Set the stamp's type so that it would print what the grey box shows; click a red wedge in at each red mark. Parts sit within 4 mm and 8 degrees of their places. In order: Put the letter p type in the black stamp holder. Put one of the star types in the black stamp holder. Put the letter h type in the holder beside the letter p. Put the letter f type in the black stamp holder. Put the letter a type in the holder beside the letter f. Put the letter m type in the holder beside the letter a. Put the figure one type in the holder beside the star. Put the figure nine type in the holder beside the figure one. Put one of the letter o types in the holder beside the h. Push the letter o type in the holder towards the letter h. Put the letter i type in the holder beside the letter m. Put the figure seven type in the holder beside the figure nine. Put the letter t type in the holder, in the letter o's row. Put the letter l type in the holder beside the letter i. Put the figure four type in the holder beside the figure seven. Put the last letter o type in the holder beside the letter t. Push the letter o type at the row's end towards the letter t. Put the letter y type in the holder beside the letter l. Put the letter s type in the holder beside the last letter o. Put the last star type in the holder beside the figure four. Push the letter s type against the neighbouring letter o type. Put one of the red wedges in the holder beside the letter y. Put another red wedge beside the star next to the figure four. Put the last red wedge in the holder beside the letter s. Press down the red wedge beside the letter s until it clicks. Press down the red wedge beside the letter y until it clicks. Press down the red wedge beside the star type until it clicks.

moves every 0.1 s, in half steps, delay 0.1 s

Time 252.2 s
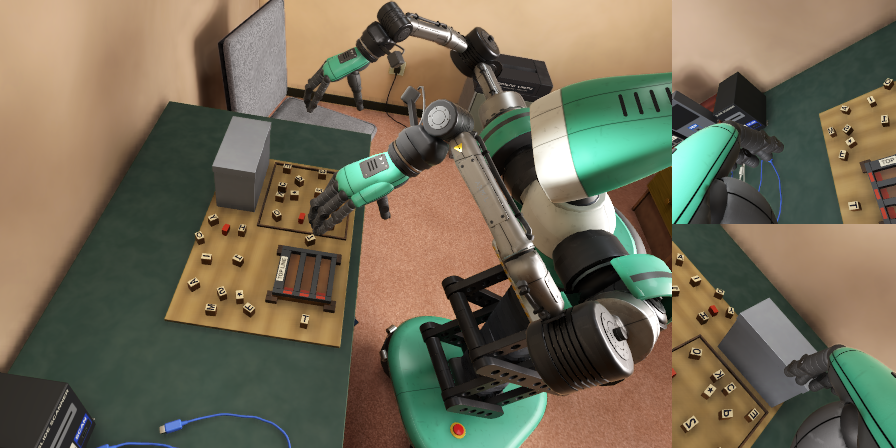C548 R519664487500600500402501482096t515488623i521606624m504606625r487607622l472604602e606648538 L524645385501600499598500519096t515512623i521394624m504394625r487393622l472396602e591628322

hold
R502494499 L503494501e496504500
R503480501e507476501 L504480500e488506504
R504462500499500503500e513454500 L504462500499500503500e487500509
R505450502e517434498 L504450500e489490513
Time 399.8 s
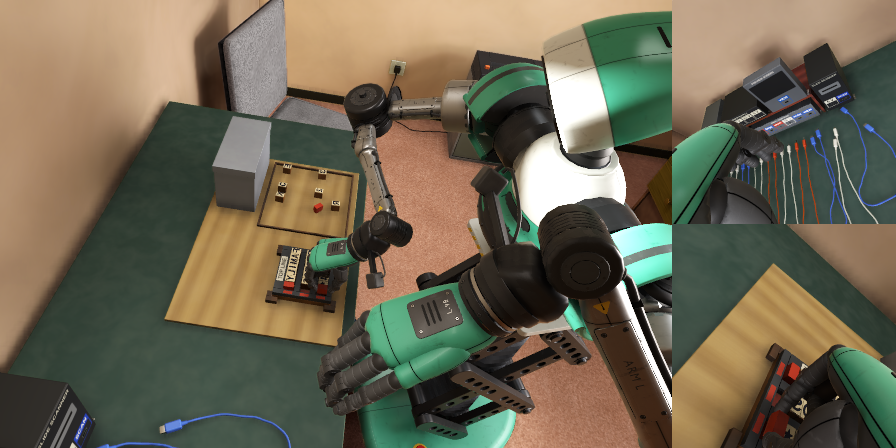C548 R519712395500600501401500511007t516531624i516562625m506545563r490542556l478542551e538658477 L528615306501600500598499519096t515512623i521394624m504394625r487393622l472396602e604622274

hold
R499502503
R498506505
R500508504
R502510504
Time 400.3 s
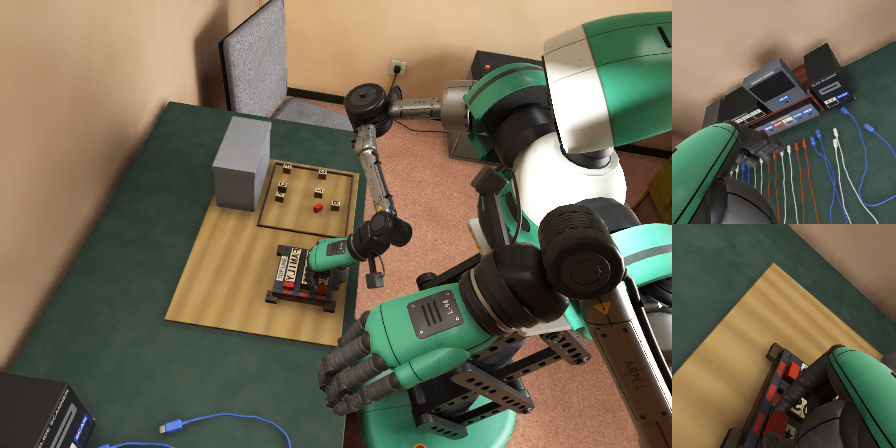C548 R519713396500600501401500511007t516531624i516562625m506545563r490542556l478542551e538658478 L528615306501600500598499519096t515512623i521394624m504394625r487393622l472396602e604622274

R501510502
R500510500
hold
R500502500
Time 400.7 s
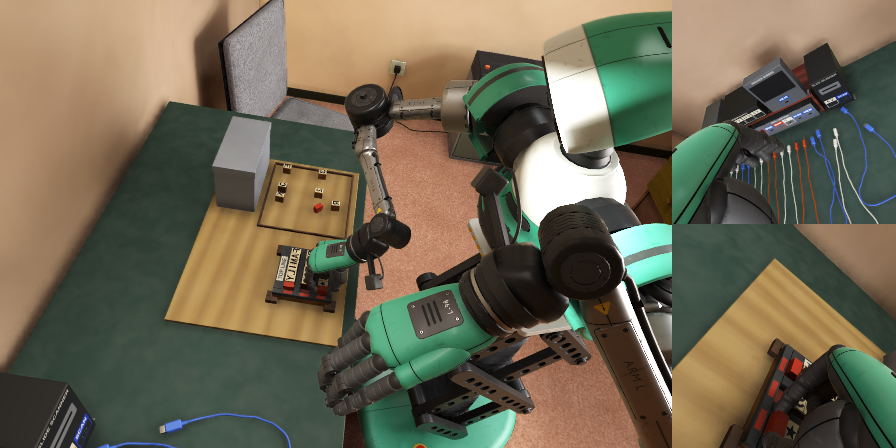C548 R519715396500600501401500511007t516531624i516562625m506545563r490542556l478542551e538659478 L528615306501600500598499519096t515512623i521394624m504394625r487393622l472396602e604622274

hold
hold
Rt500509498i501491497r500501500
R500502500t500504499i500496499
Rt500499500i500501500r500499500
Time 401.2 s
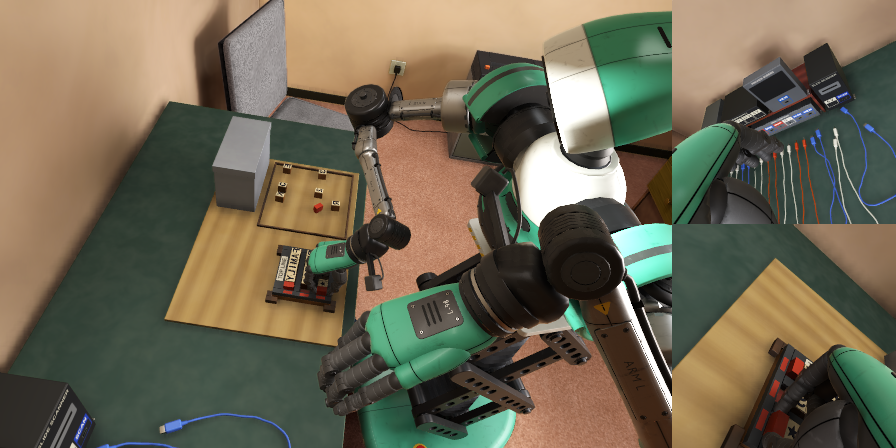C548 R519715396500600501401500511007t515530624i516561625m506545563r490542556l478542551e538659478 L528615306501600500598499519096t515512623i521394624m504394625r487393622l472396602e604622274

R500500500r500499500
R501498497t500499500i500503500
R500494496t500498500i500503500
R500488496t500496500i500505500m500500501
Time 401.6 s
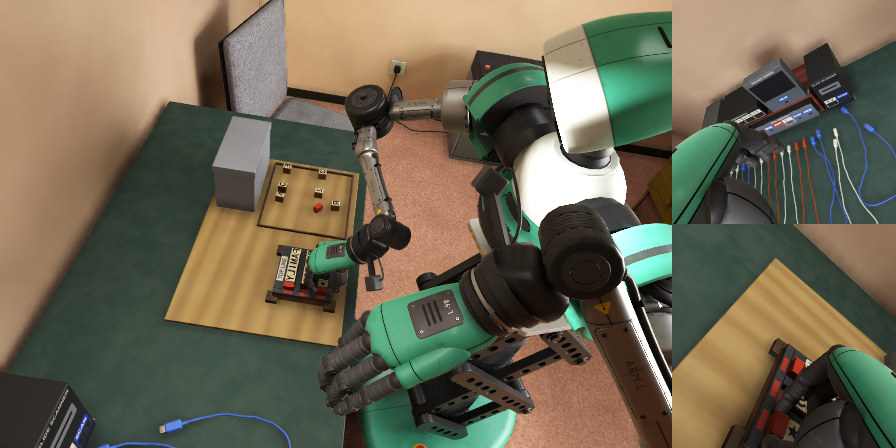C548 R519715396500600501401500511010t515528624i516564625m506545563r490541556l478542551e538659478 L528615306501600500598499519096t515512623i521394624m504394625r487393622l472396602e604622274

R500480500t500493500i500508500m500498504r500499502l500499501
R500476518500494500500m500498507r500499506l501498505e501478524
R499474541500486500500i499505500m500499508r500499505l500498504
R498468578500472500500m500500506l501498504
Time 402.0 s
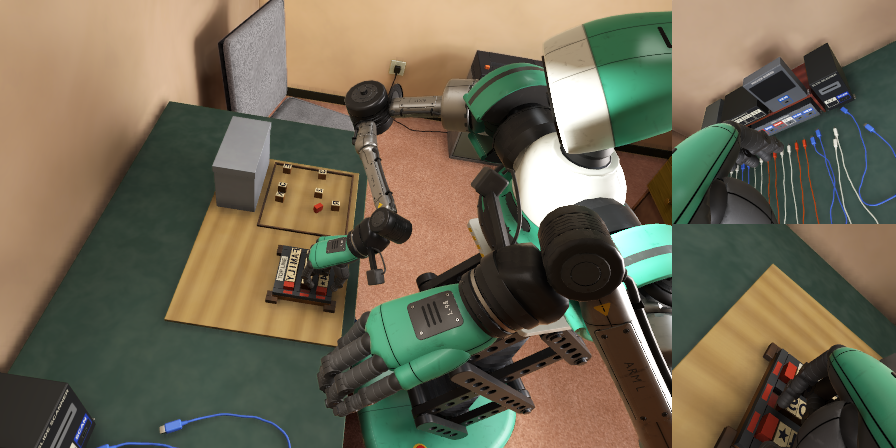C548 R519711398500600501400500508020t515522624i516571625m506543568r490540560l478540554e538657479 L528615306501600500598499519096t515512623i521394624m504394625r487393622l472396602e604622274

R495462611500460500500m500501505r500500502l501498503
R493472634500452500500m500500502r500500502l501499503
R496488644500448500500m500501502r500500502
R497504646499446498500r500500502
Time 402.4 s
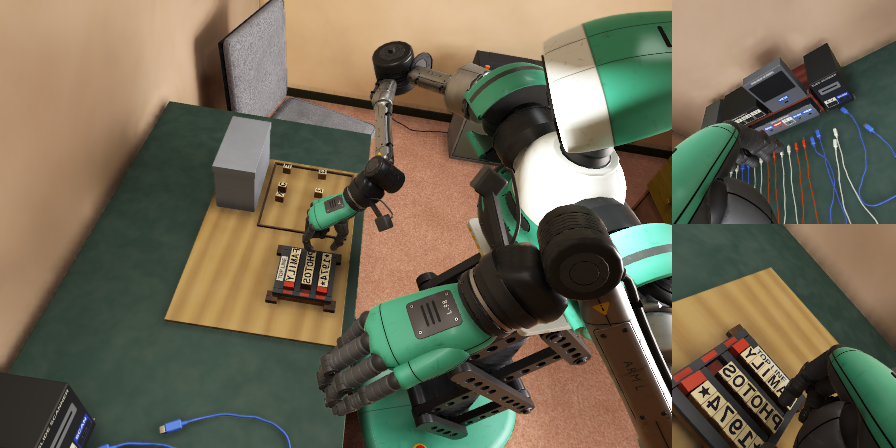C548 R518705421500600501402500479021t515521624i515573625m506543573r490540563l479538557e552646506 L527615307501600500598499519096t515512623i521394624m504394625r487393622l472396602e605622274

R496516644499448498500r500500502l500500501
R493532634500452500500r500500502
R494542623498456501500l500501501
R494540596498466501500r500500501
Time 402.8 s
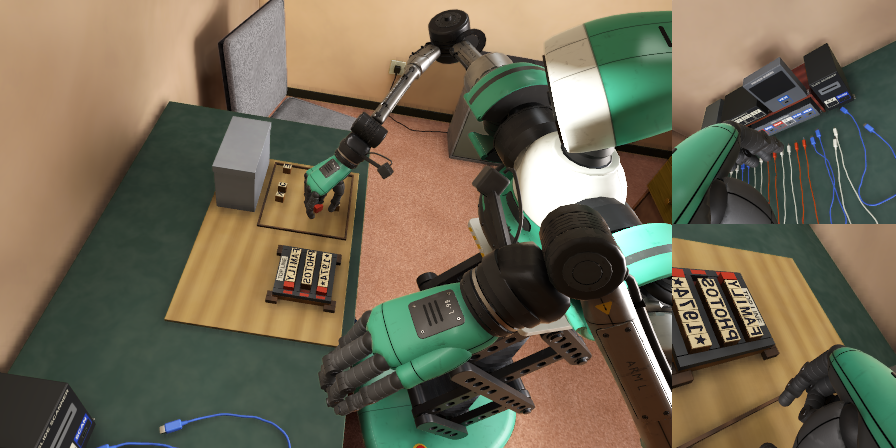C548 R517710450501600501416501446022t515521624i515573625m506544574r490540565l479538559e584633525 L528615306501600500598499519096t515512623i521394624m504394625r487393622l472396602e605622274

R494528566501476502500e531492507
R497516533501486502500
R498504510
hold
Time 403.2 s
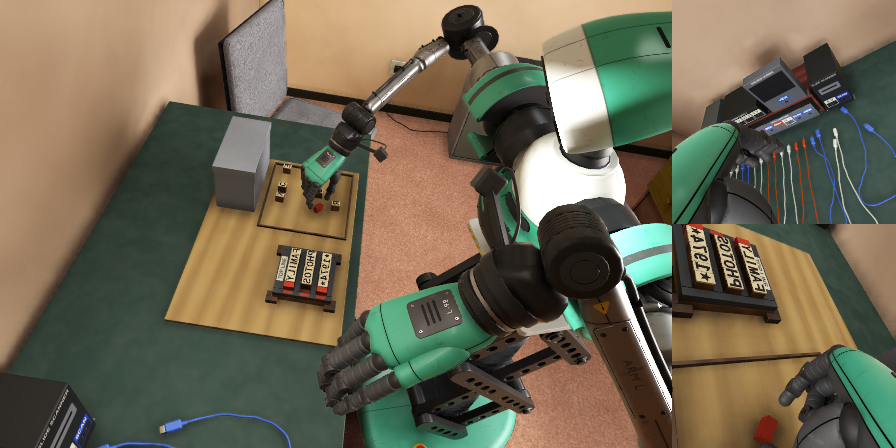C548 R516715462500600500425500434022t515521624i515573625m506544574r490540566l479539559e592630526 L528615307501600500598499519096t515512623i521394624m504394625r487393622l472396602e604622274

hold
hold
hold
R500510500t500504500i500495500
R502520499
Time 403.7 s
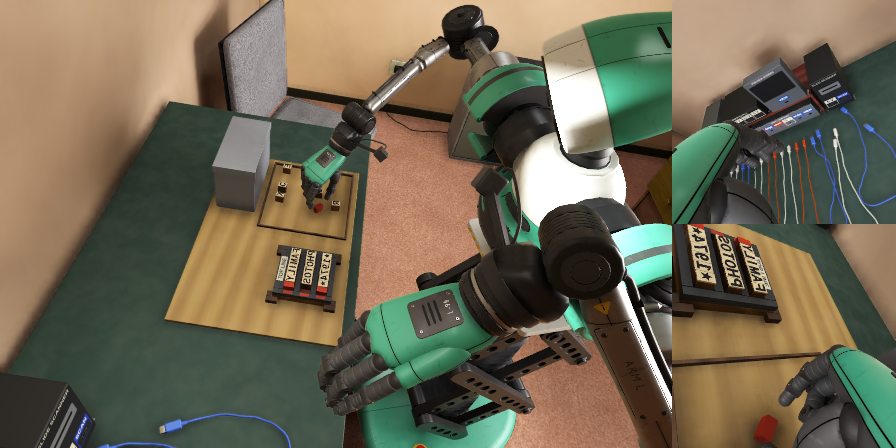C548 R516715462500600501425500434022t515521624i515573625m506544574r490540566l479539559e592630526 L528615306501600500598499519096t515512623i521394624m504394625r487393622l472396602e604622274

R502524499t500504500i500495500
R500518500500500500500t500503500i500494500
R499510503t500503500i500495500
R500504500i500494500
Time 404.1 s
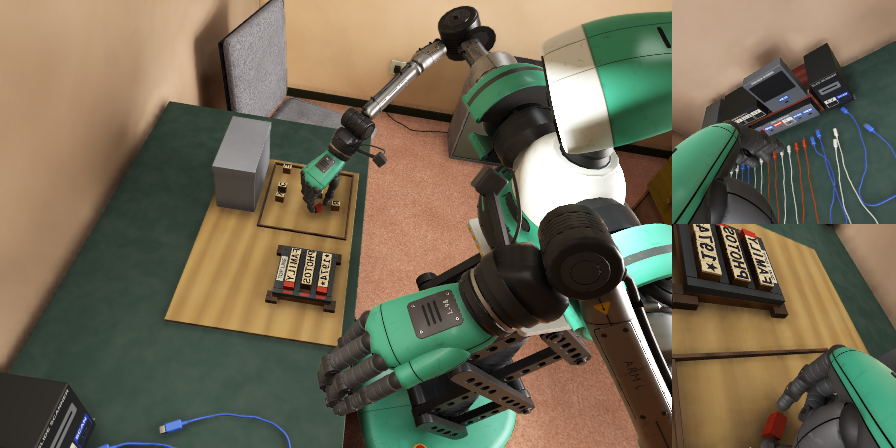C548 R516719461500600501425500434015t515525624i515568626m506544574r490540566l479539559e590631526 L528615306501600500598499519096t515512623i521394624m504394625r487393622l472396602e604622274

Rt500503500i501494500
R501496497t500503500i501494500
R499486485500506500500t500504500i501494500
R498474465500514500500t500503499i500496498
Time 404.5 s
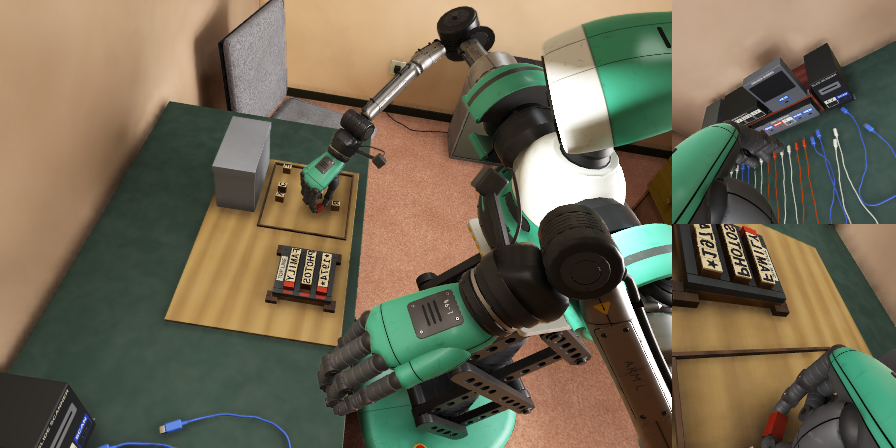C548 R516720461500600501425501434010t515528624i516562626m506544574r490540566l479539559e590631526 L528615306501600500598499519096t515512623i521394624m504394625r487393622l472396602e604622274

R493456431500524500500t500507498i501492497m500500498r500500498l500500499
R489438402500534500500t501512497i502489496m500500497r500500497l501500497
R488438382500544500500
R486452374500548500500t501512497m500500497r500500497
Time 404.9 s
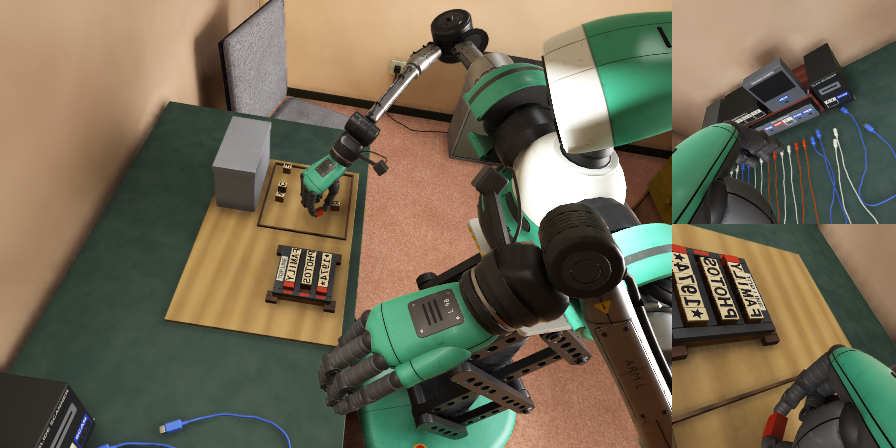C548 R515712449501600501415501447008t515528624i516560625m506544573r490540564l479539558e584633525 L528615307501600500598499519096t515512623i521394624m504394625r487393622l472396602e604622274

R486474370500548500500i501489496m500500497r500500497l501501498e355548425
R487490371500548500500m500500497l501500498e351550395
R487496371500548500500m500500497r500500497l500500498e361550372
R491500374500548500500m500500497l500500498e382550356
